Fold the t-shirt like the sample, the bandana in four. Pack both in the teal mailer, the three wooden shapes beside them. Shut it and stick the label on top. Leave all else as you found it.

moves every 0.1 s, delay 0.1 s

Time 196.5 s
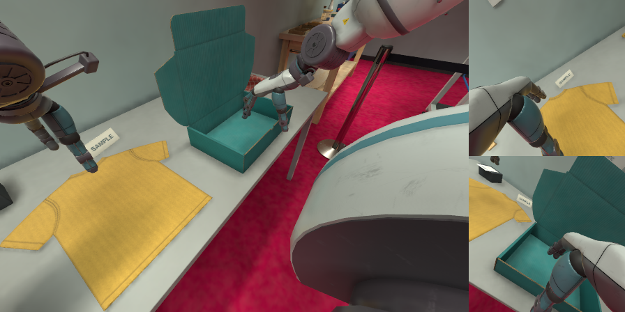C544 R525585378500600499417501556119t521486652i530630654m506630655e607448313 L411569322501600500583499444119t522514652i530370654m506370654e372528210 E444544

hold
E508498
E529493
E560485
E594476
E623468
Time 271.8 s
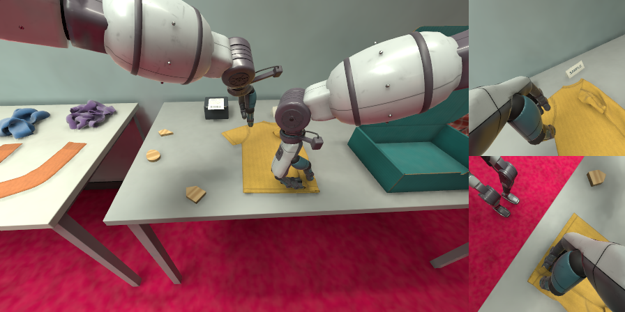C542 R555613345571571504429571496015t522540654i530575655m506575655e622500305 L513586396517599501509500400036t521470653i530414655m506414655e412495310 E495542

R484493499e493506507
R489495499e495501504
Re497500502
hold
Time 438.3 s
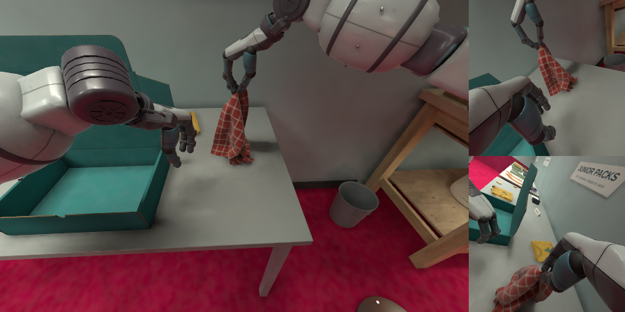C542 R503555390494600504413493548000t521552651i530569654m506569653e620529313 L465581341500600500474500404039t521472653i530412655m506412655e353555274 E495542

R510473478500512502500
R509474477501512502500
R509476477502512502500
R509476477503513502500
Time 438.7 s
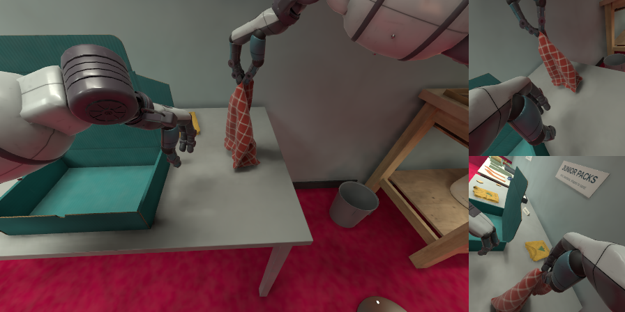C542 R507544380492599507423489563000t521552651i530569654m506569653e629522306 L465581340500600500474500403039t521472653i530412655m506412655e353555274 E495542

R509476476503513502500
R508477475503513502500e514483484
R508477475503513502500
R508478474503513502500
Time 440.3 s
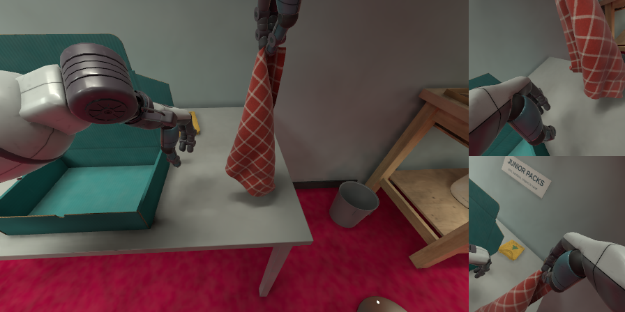C542 R516518349491597524467475591000t521552651i530569654m506569653e640506291 L465581340500600500474500403039t521472653i530412655m506412655e353555274 E495542

hold
R500499500501501500500
hold
hold
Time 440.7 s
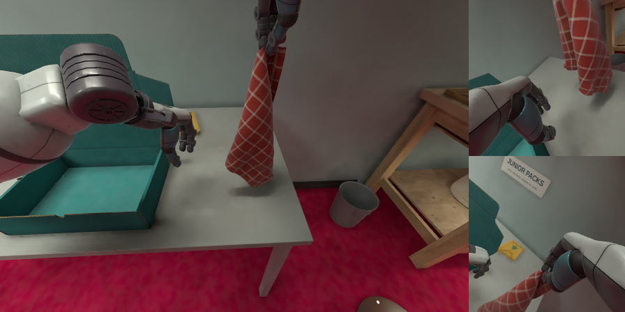C542 R516518349491597525467474591000t521552651i530569654m506569653e640506291 L465581340500600500474500403039t521472653i530412655m506412655e353555274 E495542

hold
hold
hold
hold
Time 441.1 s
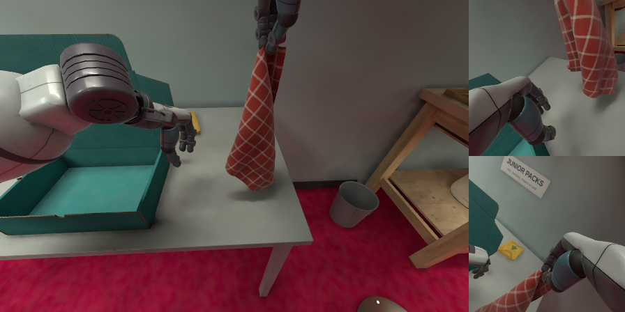C542 R516518349492597525467474591000t521552651i530569654m506569653e640506291 L465581340500600500474500403039t521472653i530412655m506412655e353555274 E495542

hold
hold
hold
hold
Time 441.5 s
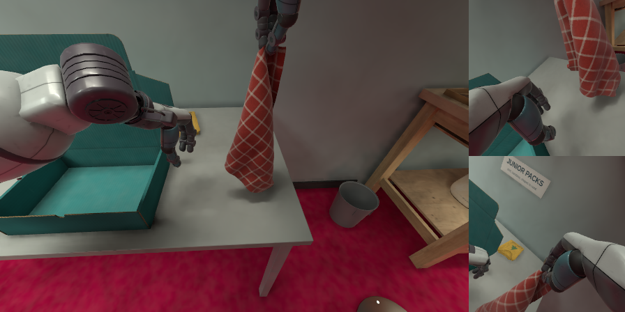C542 R516518349492597525467474591000t521552651i530569654m506569653e640506291 L465581340500600500474500403039t521472653i530412655m506412655e353555274 E495542

hold
hold
hold
hold
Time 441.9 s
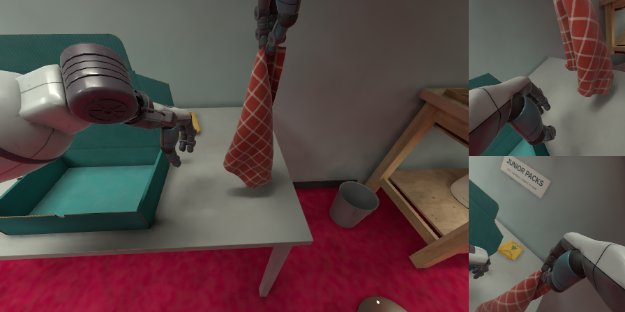C542 R516518349492597525467474591000t521552651i530569654m506569653e640506291 L465581340500600500474500403039t521472653i530412655m506412655e353555274 E495542

hold
hold
hold
hold
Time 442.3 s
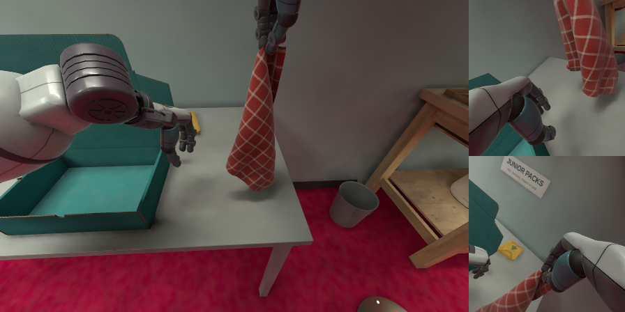C542 R516518349492597525467474591000t521552651i530569654m506569653e640506291 L465581340500600500474500403039t521472653i530412655m506412655e353555274 E495542

hold
hold
hold
hold
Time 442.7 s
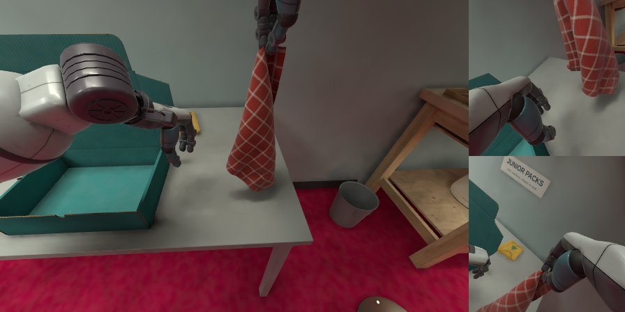C542 R516518349492597525467474591000t521552651i530569654m506569653e640506291 L465581340500600500474500403039t521472653i530412655m506412655e353555274 E495542

hold
hold
hold
hold
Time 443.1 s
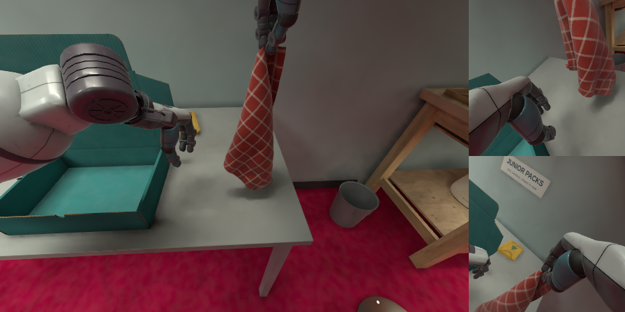C542 R516518349492597525467474591000t521552651i530569654m506569653e640506291 L465581340500600500474500403039t521472653i530412655m506412655e353555274 E495542

hold
hold
hold
hold
hold
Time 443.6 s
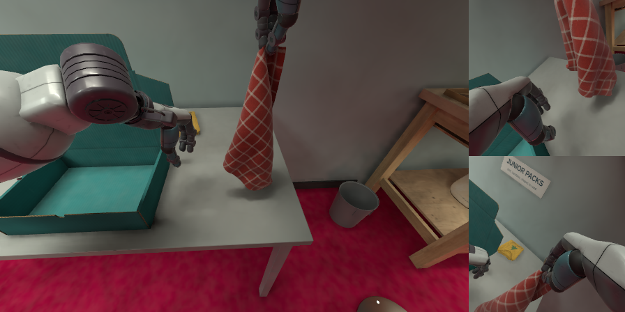C542 R516518349492597525467474591000t521552651i530569654m506569653e640506291 L465581340500600500474500403039t521472653i530412655m506412655e353555274 E495542

hold
hold
hold
hold
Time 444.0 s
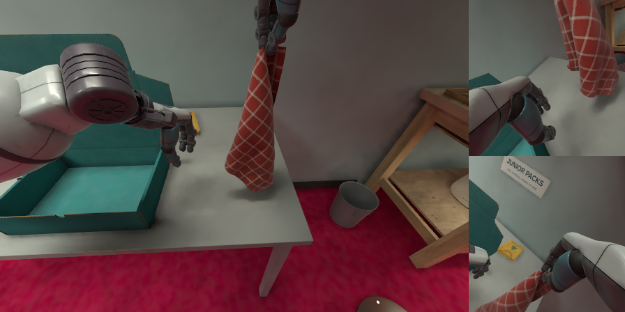C542 R516518349492597525467474591000t521552651i530569654m506569653e640506291 L465581340500600500474500403039t521472653i530412655m506412655e353555274 E495542

hold
hold
hold
hold
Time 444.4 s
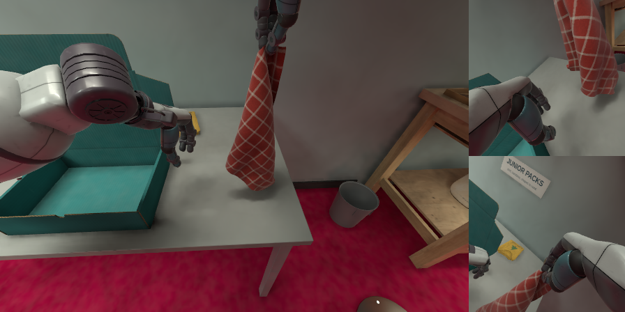C542 R516518349492597525467474591000t521552651i530569654m506569653e640506291 L465581340500600500474500403039t521472653i530412655m506412655e353555274 E495542

hold
hold
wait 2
R500499499500497500500 L500499499500500498500t500501500
R501497498500493500500 L500497498499499495500
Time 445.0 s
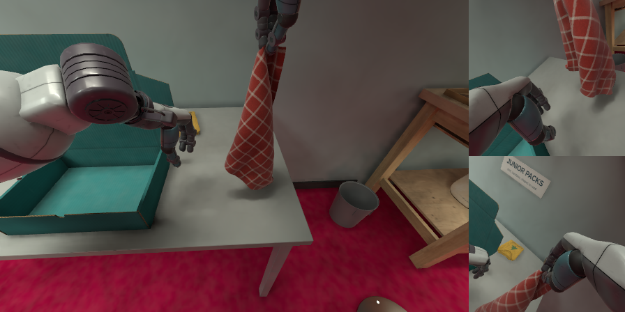C542 R516518349491597525467474591000t521552651i530569654m506569653e640506291 L465581340500600500474500404039t521472653i530412655m506412655e353555274 E495542

R502496497500490500500 L499495497498498492500
R502495496500487500500 L499494497498498490500i500499500m500499500
R502494496500486500500 L499494497498498489500
R502494496499486500500e510506491 L499495496498499489500
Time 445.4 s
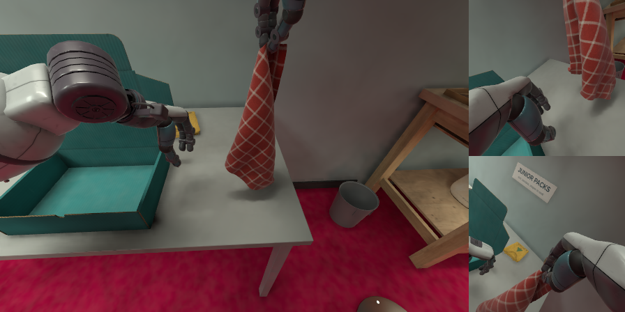C542 R516516348488597523453474584000t521552651i530569654m506569653e643509288 L465579339512599498476501403040t521472653i530412655m506412655e350556269 E495542

R502494497499486501500e508506492 L499495497498498488500
R501494497500486501500e506506494 L499495496498498488500t500501500
R501495497500485500500 L499495496498498489500
R502495497499485500500 L499495496498498489500
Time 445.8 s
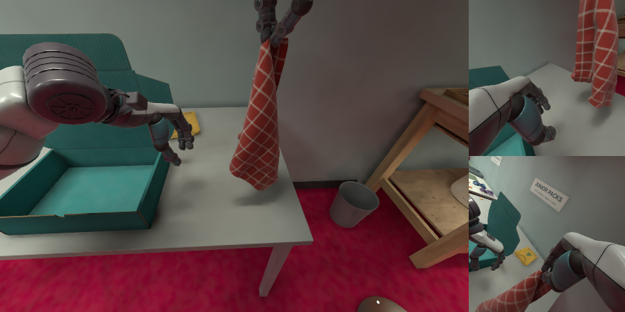C542 R517514346484596521437474573000t521552651i530569654m506569653e646511286 L466576337528596495479501402041t521473653i530411655m506411655e346558262 E495542

R503495497499486500500 L500495497498498489500
R502495496500486500500i500484494 L499495497498498489500i500499500m500499500
R502495496500486500500 L499495496498499489500
R501494497499486501500 L499495496498499489500
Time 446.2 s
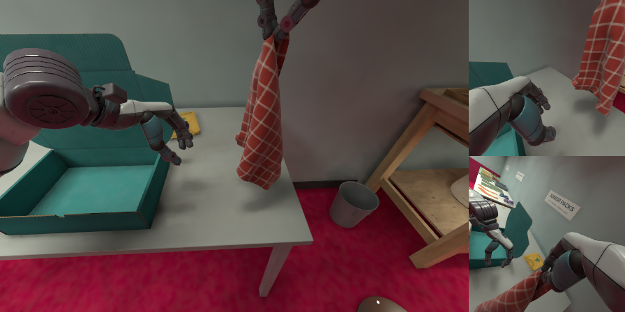C542 R518512344480597517423474559000t521552651i530568654m506568653e647514285 L466574336542591494482502402042t521473653i530411655m506411655e342559255 E495542

R501494497499486500500t504521492m500494498 L500496496498498488500
R502495497499486500500e497503504 L500496497498498488500t500501500
R502495497499486500500e498502503 L499496497498498489500
R502495497499486500500t504521491i498484493 L499495496498498489500
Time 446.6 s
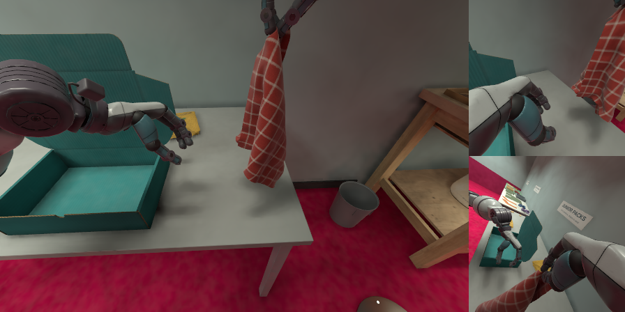C542 R518509343477597512413474543000t521553651i531568654m506568653e647516287 L467572334556582493484502401043t521473653i530410655m506410655e340560248 E495542

R501495497500486500500t504522491m500493497 L500495496498498489500e493498483
R501495497500486500500 L500496496498498488500t500501500i500499500m500499500
R501494497499486500500 L500496496498498489500
R502494497499486500500 L500496496498498489500
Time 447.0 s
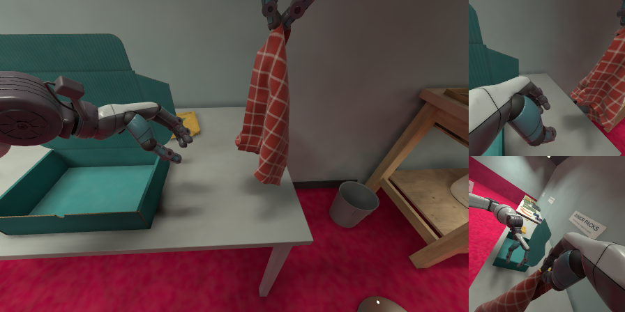C542 R519507341475597508407474524000t521553651i531568654m505568653e644518290 L467569333569572492488501401044t521474653i530410655m506410655e337560242 E495542

R501495497499485500500i498483493 L500496496498498489500
R501495497499486499500 L500496497498499489500
R501496498499489499500 L500497497498499491500
R501497498500492500500 L499498498499499493500
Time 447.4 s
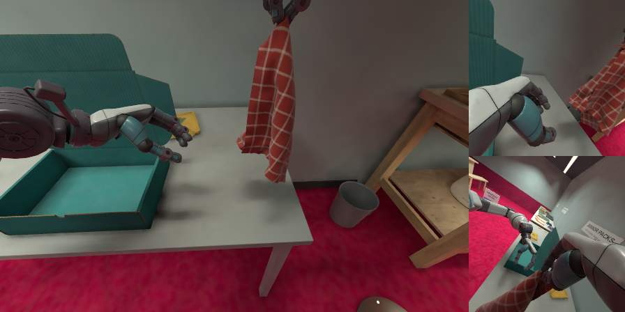C542 R519505340474597502404474505000t520553651i529569654m505568653e641520294 L468567331579561492490500401045t521474653i530409655m506409655e335560236 E495542

L500499498
hold
R500500500
hold
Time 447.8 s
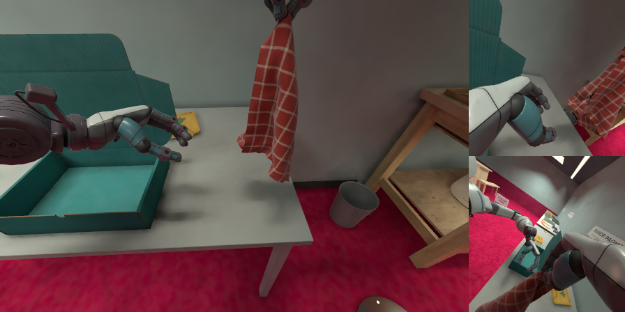C542 R519504339474597501403474500000t520553651i529569654m505567653e640520295 L468566331581557492491500400045t521474653i530409655m506409655e335560235 E495542

hold
hold
hold
hold
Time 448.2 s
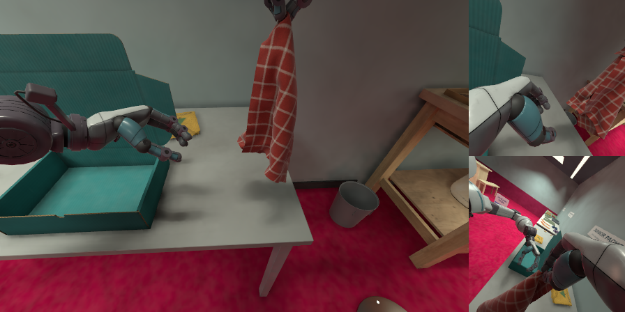C542 R519504339474597501403474501000t520553651i529569654m505567653e640520295 L468566331581557492491500400045t521474653i530409655m506409655e335560235 E495542

hold
hold
hold
hold
hold
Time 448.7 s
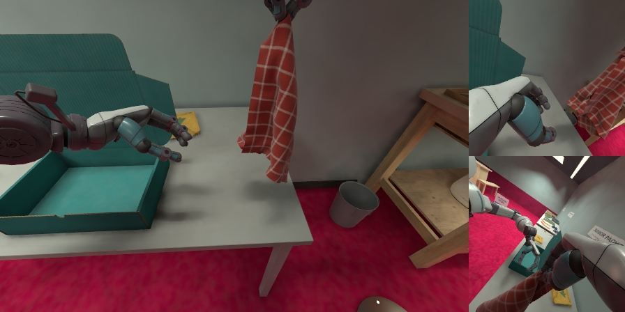C542 R519504339474597501403474501000t520553651i529569654m505567653e640520295 L468566331581557492491500400045t521474653i530409655m506409655e335560235 E495542

hold
hold
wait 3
R500500501 L500500501
R500500502 L500500502 B498500500
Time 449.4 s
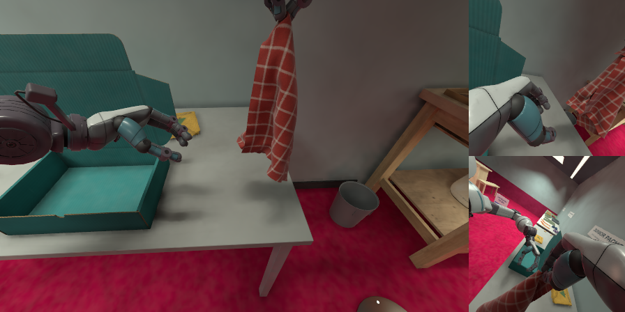C542 R519504340474597501403474501000t520553651i529569654m505567653e640520295 L468566331581557492491500400045t521474653i530409655m506409655e335560235 E495542

R500500504 L500500504 B496500500
R499500506 L500499505 B494500500
R499499507e496496503 L499499507 B492500500
R499500509 L499500510 B490500500
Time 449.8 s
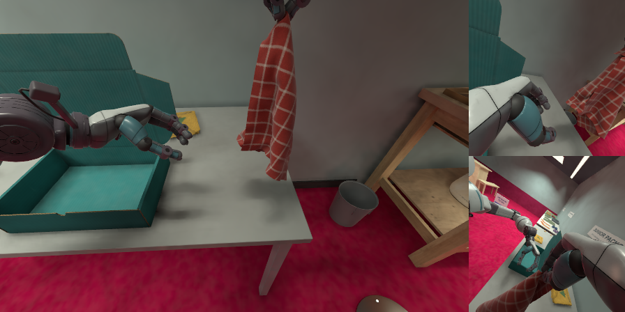C542 R519504342474597500403474501000t520553651i529569654m505567653e639520296 L468566333581558492491500400045t521474653i530409655m506409655e336561237 E495542

R499499511 L498500512 B488500500
R499499513 L499499513 B487500500
R499499514 L499499514 B486500500
R499500515 L499500515e504501510 B485500500
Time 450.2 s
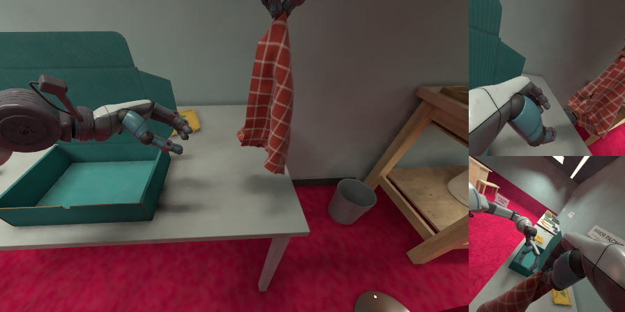C542 R519504346474597500403474501000t520553651i529569654m505567653e637519298 L467566338582557492491500400045t521474653i530409655m506409655e337562240 E495542

R498500516 L498500516 B484500500
R498500516 L498500516 B483500500
R499500516 L499501516 B483500500
R499500516 L499500516 B483500500
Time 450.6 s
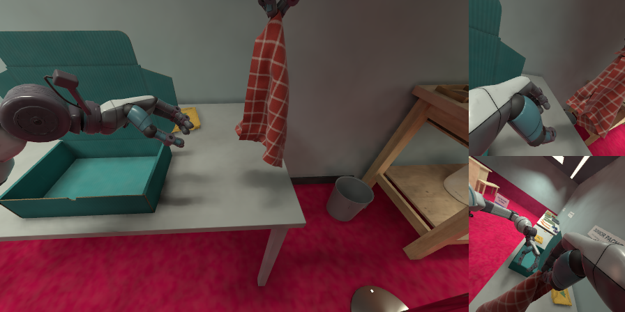C542 R518504354474597500403474501000t520553651i529569654m505567653e634520302 L466567345581557492490500400045t521474653i530409655m506409655e339565245 E495542

R498500515 L499500516 B484500500
R499500515e493495505 L498500515 B485500500
R499500514 L498500514 B487500500
R499500512 L499500512 B488500499
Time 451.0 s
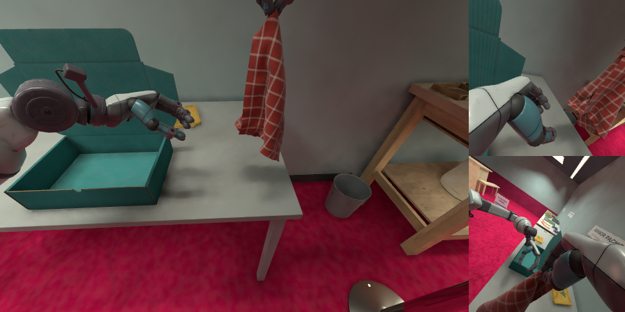C542 R518504360474597500403474501000t520553651i529569654m505567653e631518304 L466566351581557492490500400045t521474653i530409655m506409655e341566249 E495542

R499500511 L499500511 B489500500
R500500509 L499500509 B491500500
R499500506 L500500506e501498503 B493500500
R499500504 L500500505 B495500500
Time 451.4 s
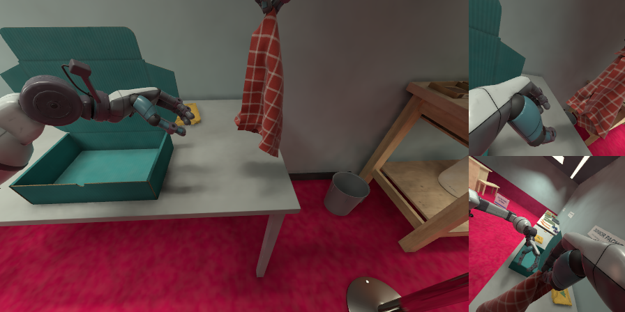C542 R517504364474597501403474501000t520553651i529569654m505567653e629518305 L466566355581557492491500400045t521474653i530409655m506409655e343567252 E495542

R500500503
hold
hold
hold
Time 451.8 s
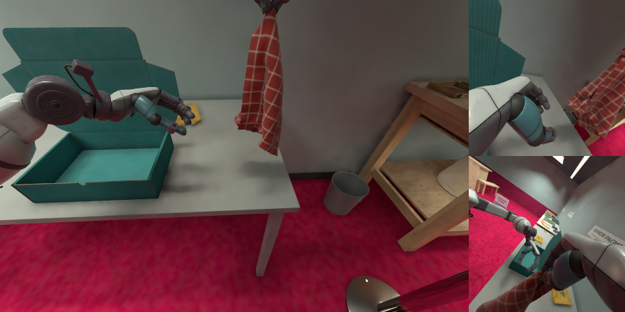C542 R517504364474597501403474501000t520553651i529569654m505567653e628518305 L466566356581558492491500400045t521474653i530409655m506409655e343567252 E495542

hold
hold
hold
hold
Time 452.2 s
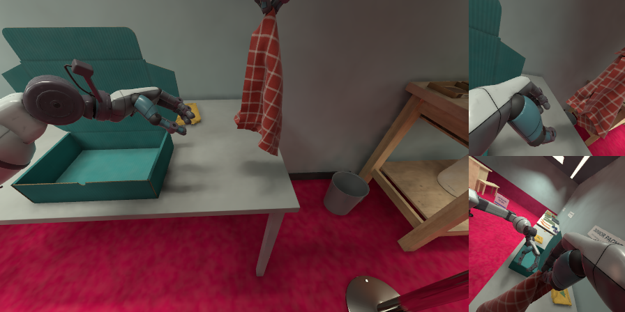C542 R517504364474597501403474501000t520553651i529569654m505567653e628518306 L466566356581558492491500400045t521474653i530409655m506409655e343567252 E495542

hold
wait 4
L501501500
L504503500500498497500
L508505499501495494500t500499500i500501500m500501500
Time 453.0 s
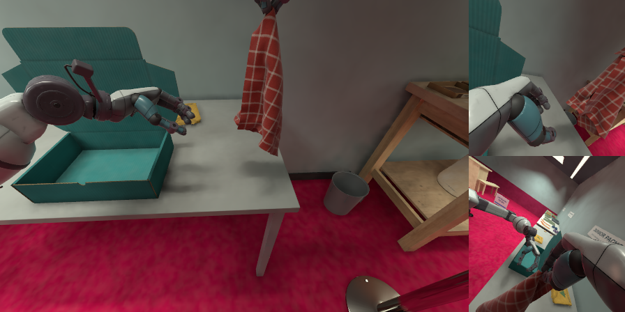C542 R517504364474597501403474501000t520553651i529569654m505567653e628518306 L466566356582557493491500400045t521474653i530409655m506409655e343567252 E495542

L512507498502492491500
L516509497502491489500t500498500i500502500m500502500
L519510496502491487500t501497500i500502500
L520510496503490486500t500499500m500502500
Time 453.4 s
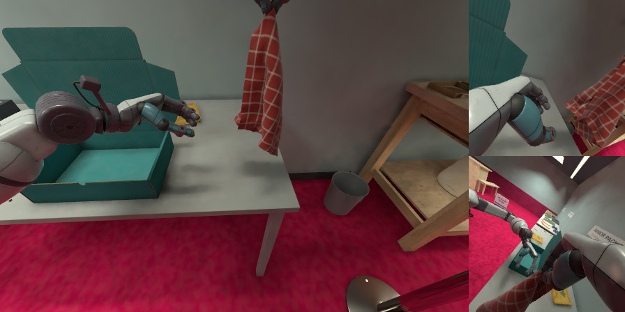C542 R517504364474597501403474501000t520553651i529569654m505567653e628518306 L472569355589546503502503400042t521473653i530411655m506411655e344574249 E495542

L519510497503490487500t500498500i500502500
L519510497502490487500t500494499i500504499m500503499
L520510497502490487500t500499500i500501500m500501500
L520511497502490486500t500496499i500503499m500502499
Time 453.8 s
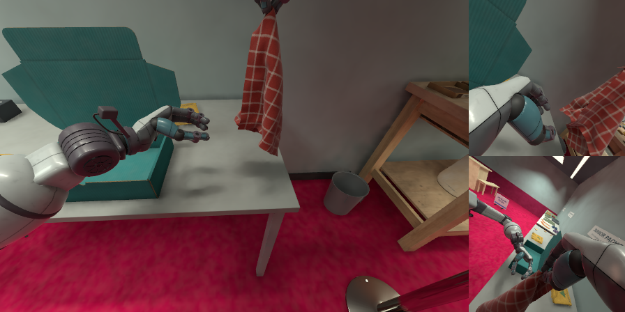C542 R517504364474597501403474501000t520553651i529569654m505567653e628518306 L480572355594529517517504401035t521469653i530414654m506413654e351594246 E495542

L520511497503489486500t500501500i500500501m500501500e545572486
L519511498503489487500t500499500i500501500e553573483
L520510498502489487500t500495500i500503500m500502500e562573480
L520511498502490487500t500502500i500501500m500499500e568568477
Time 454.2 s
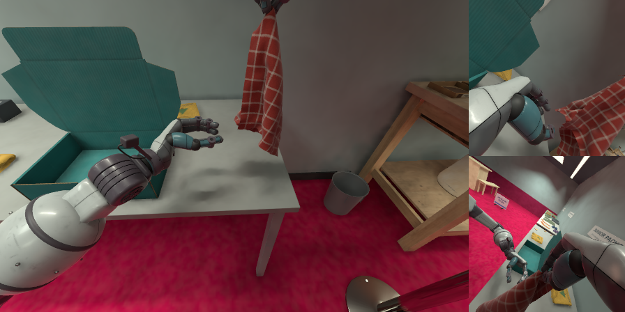C542 R517504364474597501403474501000t520553651i529569654m505567653e628518306 L488575354594510531531503405033t521468653i530415655m506414654e371622240 E495542

L516509498502491489500t500498500i500503500m500501500e560554478
L511507499501494492500t500502500i500499500e546537483
L506503500500496496500e526519491
Le511508496
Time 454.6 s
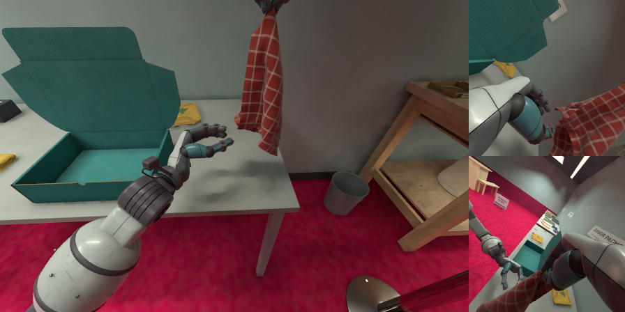C542 R517504364474597501403474501000t520553651i529569654m505567653e628518306 L493578354591497541541500409031t521467653i530417654m506415654e389638233 E495542

hold
hold
hold
hold
L504500500
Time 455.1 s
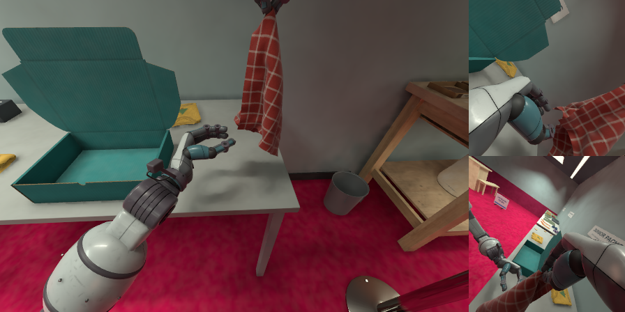C542 R517504364474597501403474501000t520553651i529569654m505567653e628518306 L494578354591497542542500409032t521468653i530416654m506416654e390638233 E495542

L509500499
L514500499
L517500500
L519500501
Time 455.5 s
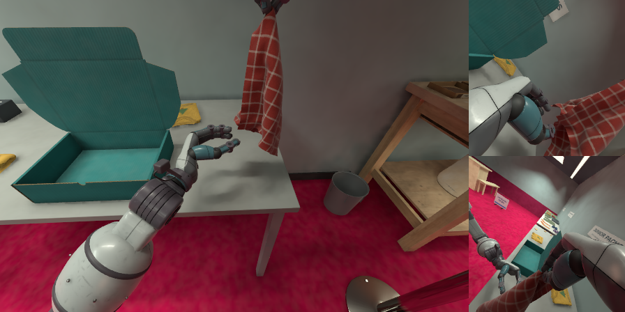C542 R517504364474597501403474501000t520553651i529569654m505567653e628518306 L499578354591497542542500409032t521468653i530416654m506416654e396641234 E495542

L519499501i500501500m500501500
L518498501t500498500e516505509
L517496502t500500501
L513492502t500499500
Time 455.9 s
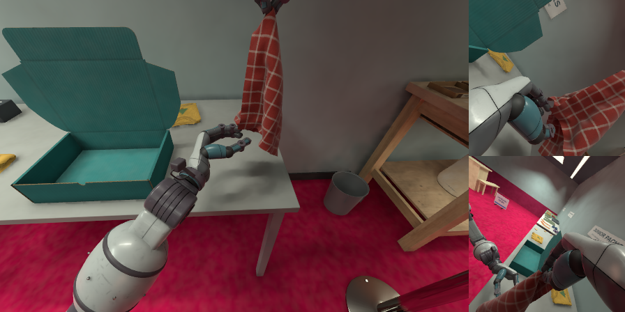C542 R517504364474597501403474501000t520553651i529569654m505567653e628518306 L506577354591497542542500409030t521467653i530417654m506416654e403643238 E495542

L508488501t500494499i500504499m500502500
L503487500t500499500i500499500m500499500
L501490500t500496500i500502500m500501500
Lt500503501i500499501
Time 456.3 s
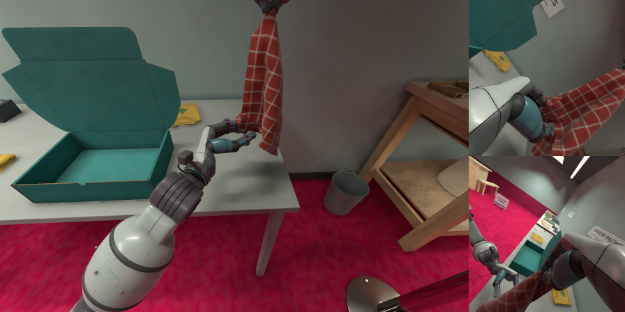C542 R517504364474597501403474501000t520553651i529569654m505567653e628518306 L508572354591497542542500409027t521465653i530417654m506417654e405643242 E495542

Lt500499500m500501500
Lt500502500
hold
Lt500502500
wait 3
L500500501t500498500i500502500m500502500
L500500502t500496499i500503499m500501500
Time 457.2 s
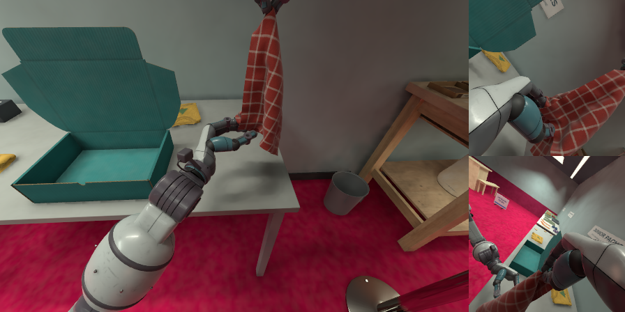C542 R517504364474597501403474501000t520553651i529569654m505567653e628518306 L508572355591497542542500409028t521466653i530418655m506418654e406643242 E495542

L500500502t501488497i500508498m500503499
L499500502t500498500i500503500m500502500
L499500503t500499501i500502501m500504501
L499500503i500501501m500503501
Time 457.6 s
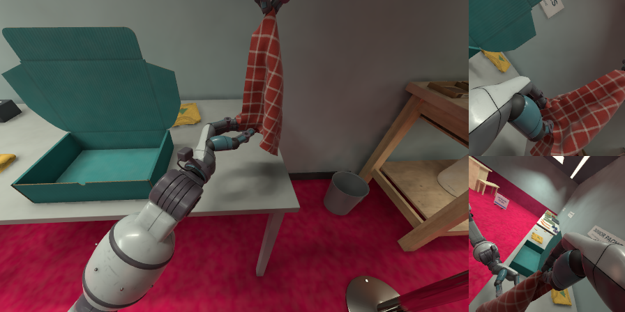C542 R517504364474597501403474501000t520553651i529569654m505567653e628518306 L508572356591497542542500409019t521461652i530423654m506421654e405642243 E495542

L499500503t500499501i500504500m500504500
L498500503t500496501i500506500m500506500
L498500503t500496500i500505500
L499500502t500495500i500505500m500505500
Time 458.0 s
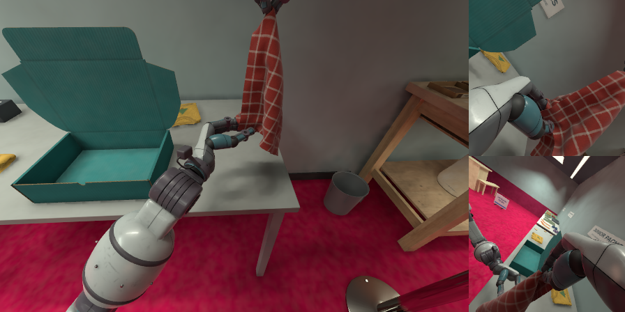C542 R517504364474597501403474501000t520553651i529569654m505567653e628518306 L508572357591497542542500409011t521458654i530428655m506427655e405642244 E495542

L499500502t500494500i500506500m500506500
L499500502t500495500i500505500
Lt500495500i500506500m500505500
Lt500494500i500506500m500506500
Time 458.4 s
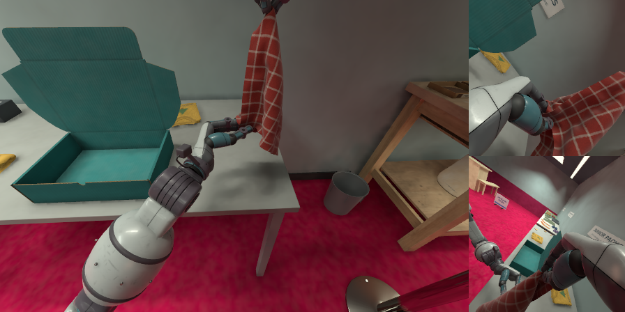C542 R517504364474597501403474501000t520553651i529569654m505567653e628518306 L507572358591497542542500409000t522453654i530433655m506433655e405642244 E495542

L500500500i500506499m500506500
Lt500493499m500505499
Lt501488496i500509497
Lt502477492i499515494m500505497
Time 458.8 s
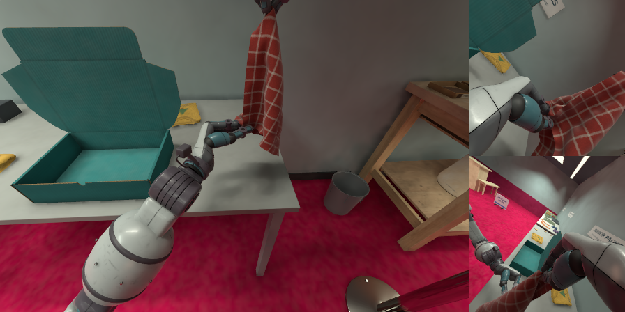C542 R517504364474597501403474501000t520553651i529569654m505567653e628518306 L507572358591497542542500409000t521454655i530435655m506438655e405642244 E495542

Lt504467487i498522491m501508495
Lt504465486i498522490m501508495
hold
hold
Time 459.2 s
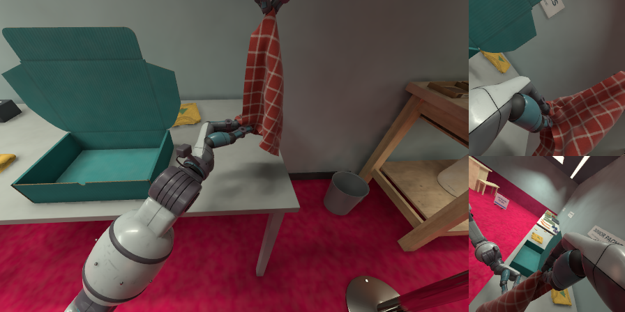C542 R517504364474597501403474501000t520553651i529569654m505567653e628518306 L507572358591497542542500409000t519451654i530436655m506439654e405642244 E495542

hold
hold
L497500497t506469487e494498498
L493499494
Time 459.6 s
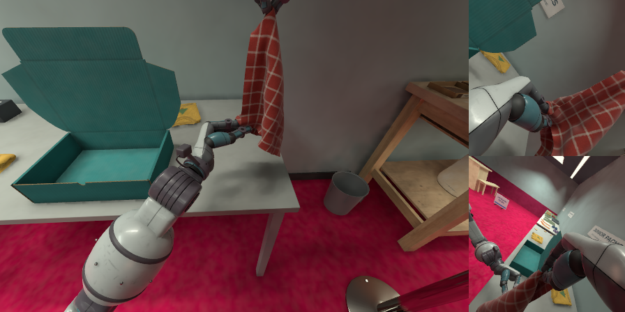C542 R517504364474597501403474501000t520553651i529569654m505567653e628518305 L507572357591497542542500409000t519450654i530435655m506438654e404641244 E495542

L489497491
L486495489500501501500
L485492489499503504500
L484490491497504507500
